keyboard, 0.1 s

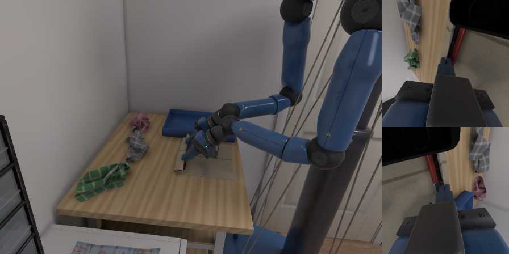R 26 549 968, -70 71 7, -71 -71 6, 2. L 13 548 837, -70 71 6, 71 70 -7, 2. Base. Camera 583, 3 44 90, 100 -6 0

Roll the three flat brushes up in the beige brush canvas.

R> x2 L> d1 x2
